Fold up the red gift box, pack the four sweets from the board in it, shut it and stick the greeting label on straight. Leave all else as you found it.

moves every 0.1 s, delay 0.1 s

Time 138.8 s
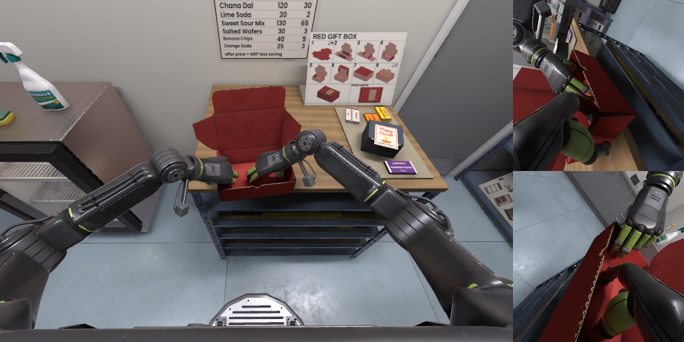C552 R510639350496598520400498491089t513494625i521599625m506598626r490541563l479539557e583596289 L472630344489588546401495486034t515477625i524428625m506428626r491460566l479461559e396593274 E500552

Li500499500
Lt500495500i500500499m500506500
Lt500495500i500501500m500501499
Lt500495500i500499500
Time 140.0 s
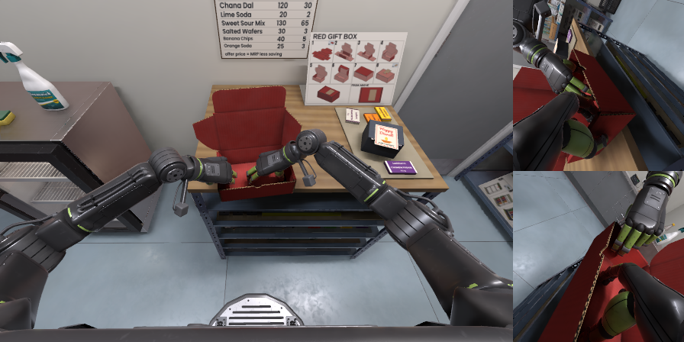C552 R510639350496598520400498491089t513494625i522599625m506598626r490541563l479539557e583596289 L472630344489588546401495486015t515464624i523433624m506435625r490460562l479461556e396593274 E500552

L501498502t503473487i499510497m500515493r500500497l500500498
L501498502500499499500t502479491i499507498m500512495l500499498
L502497502501499496500t502477491i499508498m500513495r500499497l500499498
L502497501501500495500t502474488i499510497m499514494
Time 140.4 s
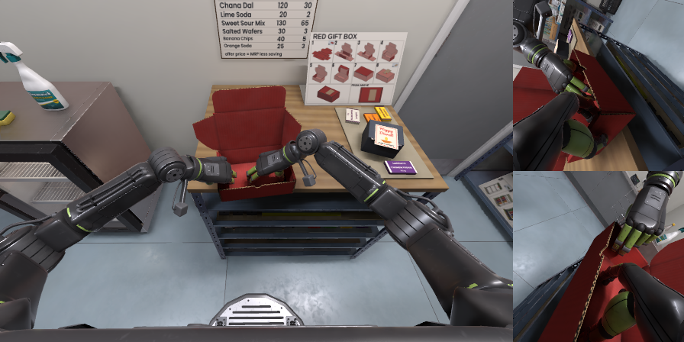C552 R510639350496598520400498491089t513494625i522600625m506598626r490541563l479539557e583596289 L471630344490588546401496486014t515464624i523433624m506436625r491460559l479460553e396593273 E500552

L503497501501500495500t503471486i499511497m499515493l500499499
L503497502501500496500t503469485i499511497m499516493r499499499l500499499
hold
Lm500515493r499498499l500499499
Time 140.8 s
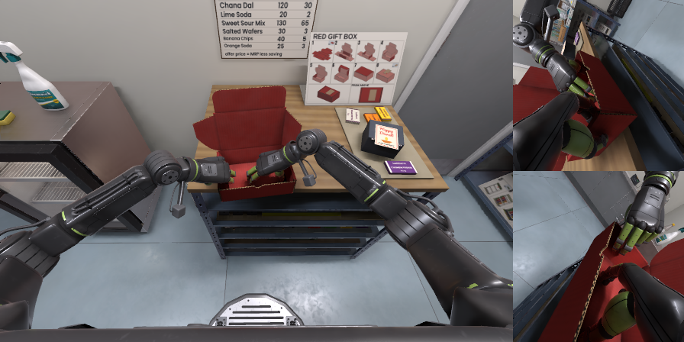C552 R510639350496598520400498491089t513494625i522599625m506598626r490541563l479539557e583596289 L472630344496588547401503486013t515464624i523435624m505437625r490459557l479459552e395593271 E500552

hold
hold
L504497501
L504497501500500502500
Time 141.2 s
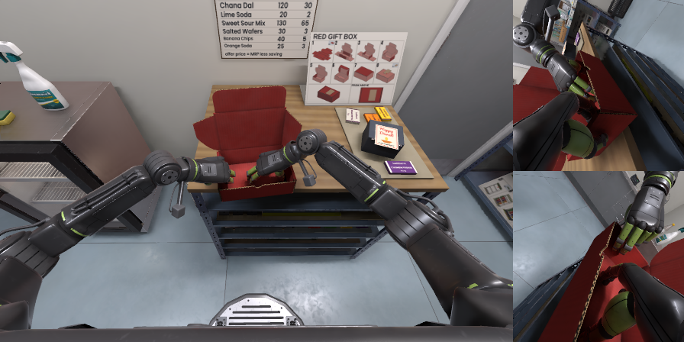C552 R510639350496598520400498491089t513494625i522599625m506598626r490541563l479539557e583596289 L472630344496588547401503486011t515464623i523437624m506438624r490457556l478458551e394593271 E500552

L503498501499500506500
L503499501499500507500
hold
L502499501500500502500
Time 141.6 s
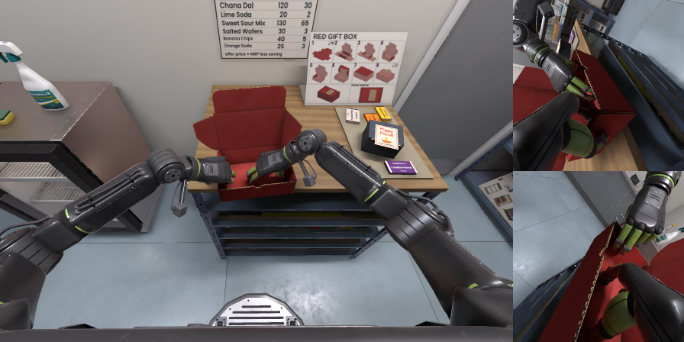C552 R510639350496598520400498491089t513494625i522599625m506598626r490541563l479539557e583596289 L471630344490588546401496486010t516463623i523437624m506439624r490457556l478458551e396593273 E500552

Lt502470485m500512495
hold
hold
Lt498486496i498510497m498513493
Lt500480493i498513495
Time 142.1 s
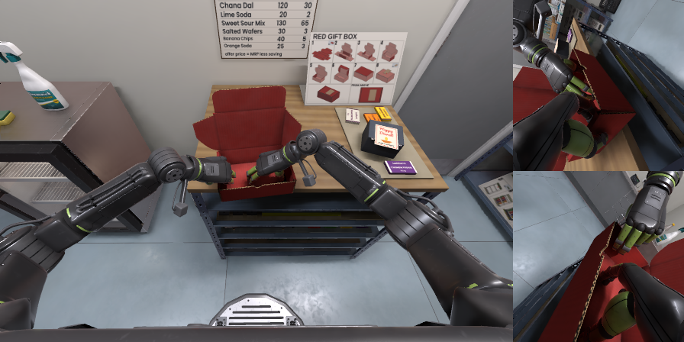C552 R510639350496598520400498491089t513494625i522600625m506598626r490541563l479539557e583596289 L471630344489588546401495486010t516463623i523437624m506439624r490457556l478458551e396593274 E500552

Lt500480493
Li499511496m501510495
Lt500480493m501510495
Li499509497
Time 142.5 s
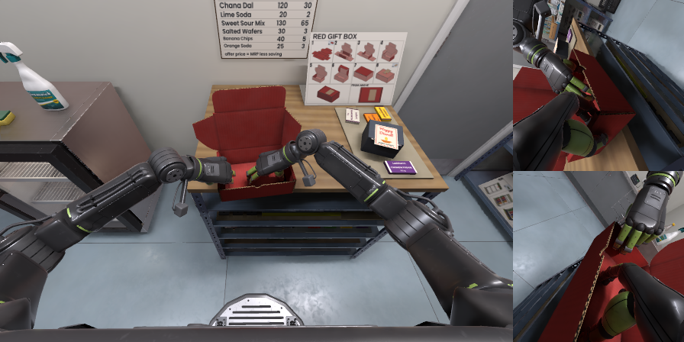C552 R510639350496598520400498491089t513494625i522600625m506598626r490541563l479539557e583596289 L471630344489588546401495486007t515463624i522440623m503442623r490457556l478458551e396593274 E500552

hold
hold
hold
hold
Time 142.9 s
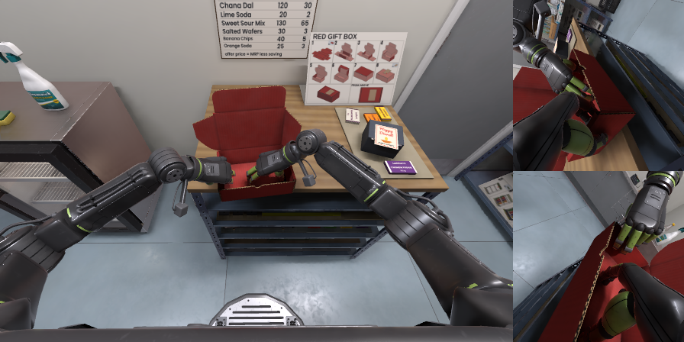C552 R510639350496598520400498491089t513494625i522600625m506598626r490541563l479539557e583596289 L471630344489588546401494486006t515463624i522441623m503442622r490457556l478458551e396593274 E500552

L503498501500500496500
L504497501501500492500
L504496502501500490500
L505496502501500491500
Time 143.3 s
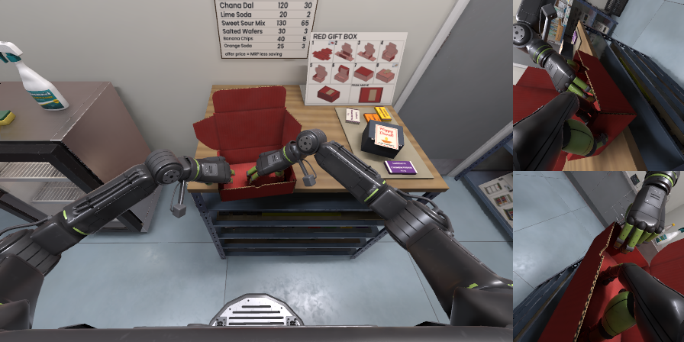C552 R510639350496598520400498491089t513494625i522599625m506598626r490541563l479539557e583596289 L472630344495588547401502486005t515463625i522443622m503443622r490457556l478458551e395593272 E500552

L505496502501500494500
Lt500480493i499507497m501509495
L505497501i499508497
Lt500480494m501510494
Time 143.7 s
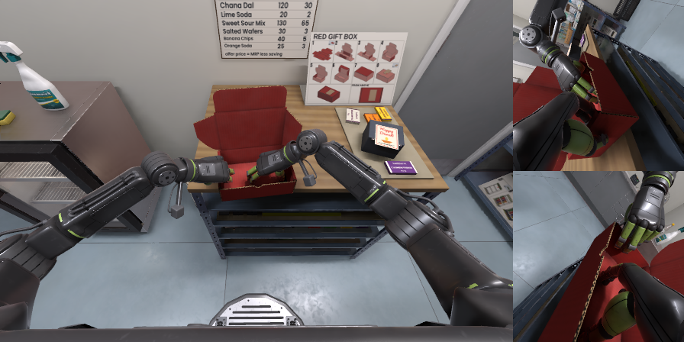C552 R510639350496598520400498491090t513494624i521599625m506598626r490541563l479539557e583596289 L472629344500588547401508486005t515465625i521445622m503444622r490457556l478458551e394593270 E500552

L504498501500501501500i499508497
L502501501499501507500i499508496
L501504501499500512500
L501508501499500510500
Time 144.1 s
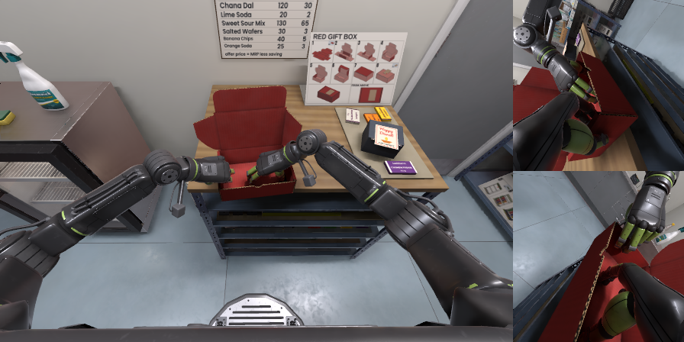C552 R510639350496598520400498491089t513494625i521599625m506598626r490541563l479539557e583596289 L472629344495588547401501486004t514465626i520446622m502446621r490457556l478458551e395593272 E500552

L500513500
L500517500m502509495
L499519500t501480494m502509494
L499516501t504480494
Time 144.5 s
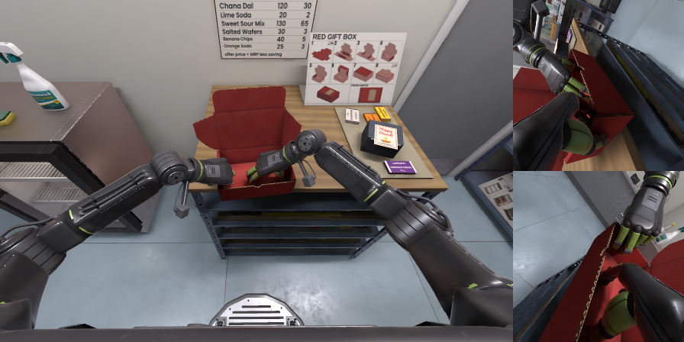C552 R510639350496598521400498491089t512495625i521600625m506598626r490541563l479539557e583596290 L472632344489587548401496486004t511466626i520446621m501447620r490457556l478458551e396594274 E500552

Lm503509495
L499511500t505480495i500506498
hold
L499510500t503485497i500505499m502507497
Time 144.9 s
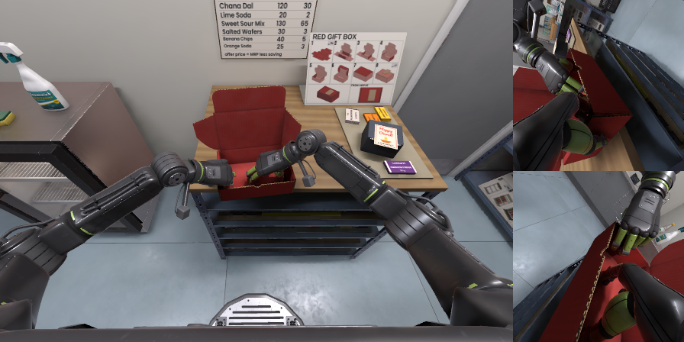C552 R510639350496598521400498491089t512495625i521600625m506598626r490541563l479539557e583596290 L472633345489587548401496486004t511466626i520447621m502447619r490457556l478458551e396594273 E500552

L499504500t501495499i500502499m500502499
L499497500t500501499i500499499m499499500
L498486498t500503499i500497500m499497500
L497473496t500505499i499496500m499496500
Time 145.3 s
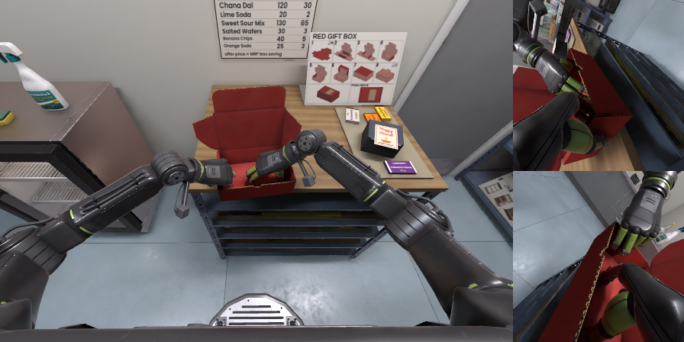C552 R510639350496598520400498491089t513494625i521600625m506598626r490541563l479539557e583596289 L472631344489588546401495486007t512467626i521445621m502445619r490457556l478458551e396594273 E500552

L494464495500498499500t501520499i500479504m499479504r500502504l500502504
L492462495500496496500t502517499i502473504m502473505r500501504l500501503
L490473497501494493500t503511499i503475502m505476504r500502507l501502506
L489486502502491491500i503493500m505494501l501500503
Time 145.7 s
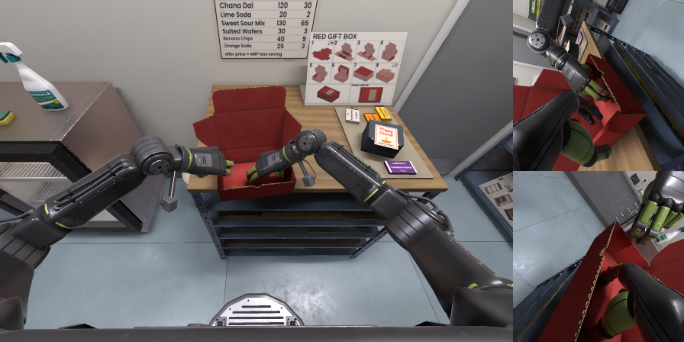C552 R510639350496598520400498491089t513494625i521600625m506598626r490541563l479539557e583596289 L469616341491588547402499482048t513484625i521420626m502421624r490459559l478459554e392588273 E500552

L488492505503489489500t501500500i502505500m503505501r500500503l500500503
L486494505504488487500i501508500r500500502l500500502
L486494505504488487500t500499500r500500502
L486494505504488487500
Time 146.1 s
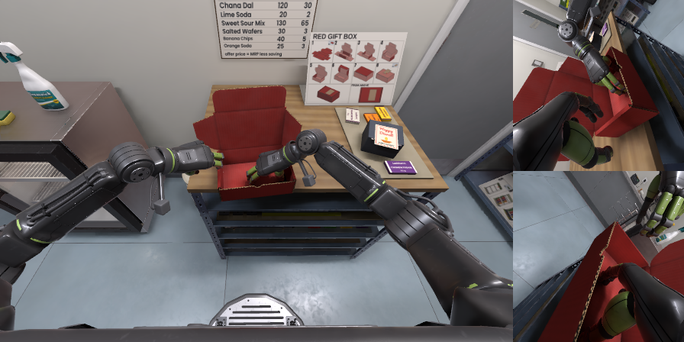C552 R510639350496598520400498491089t513494625i521600625m506598626r490541563l479539557e583596289 L463612343499586551408518466048t515485625i524422625m506422626r490460564l478460558e386588265 E500552

L487494505504489487500r500500501l501500501
L487494505504489488500
L487494506504488488500r500500501l500501501
L488494506504487487500l500501501
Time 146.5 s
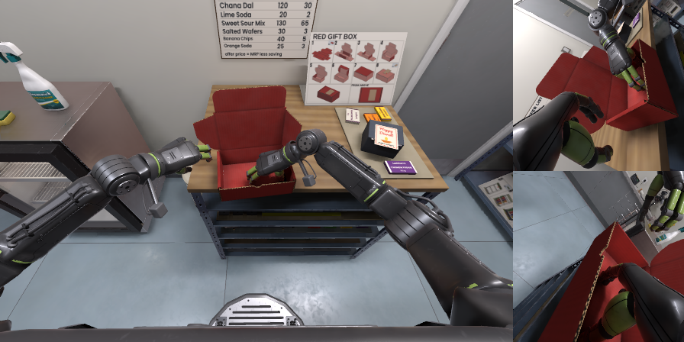C552 R510639350496598520400498491089t513494625i521600625m506598626r490541563l479539557e583596289 L457609345506582556420538453046t515484624i524422625m506423626r490460566l479460559e383589255 E500552

L489495507504487487500
L491495508504488487500
L492495509503488487500
L493496509503488488500
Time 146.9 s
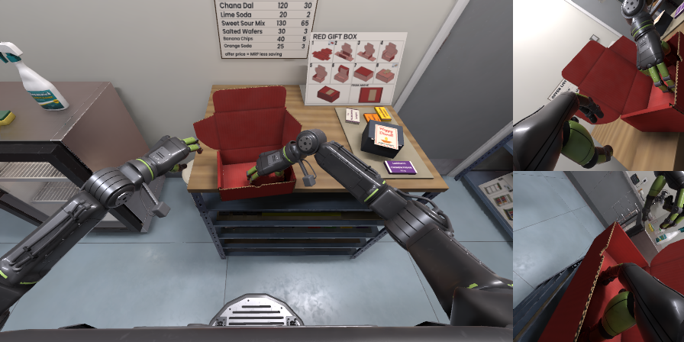C552 R510639350496598520400498491089t513494625i521600625m506598626r490541563l479539557e583596289 L452606348512577563440556442046t515484624i524422625m506423626r490460566l479461560e385596247 E500552

L495497510504488488500
L496497511504488488500
L496497511504488488500
L497498511504488488500
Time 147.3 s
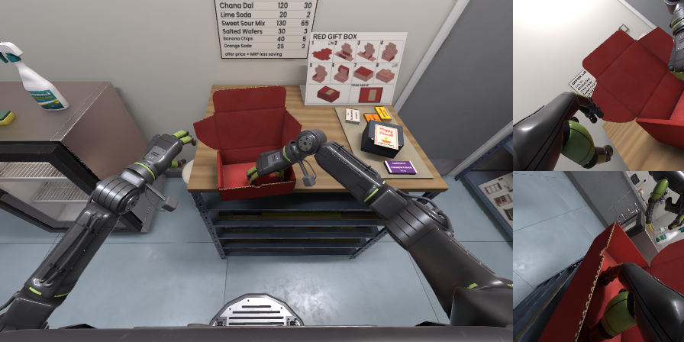C552 R510639350496598520400498491089t513494625i521600625m506598626r490541563l479539557e583596289 L449604352514571569463569437046t515484624i524422625m506423626r490460566l479461560e396608241 E500552

L497497512504488488500
L497497511503489488500
L499499507502493493500
hold
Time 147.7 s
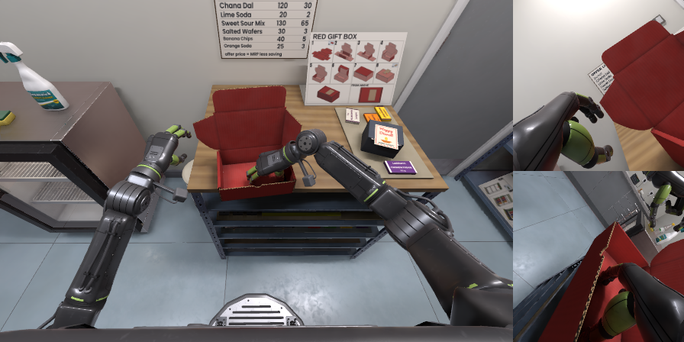C552 R510639350496598520400498491089t513494625i521600625m506598626r490541563l479539557e583596289 L447603356515564575488576437046t515484624i524422625m506423626r490460566l479461560e413619239 E500552

L501500502
hold
L501500505t500495500i500505500m500506500
L501501518500502500500
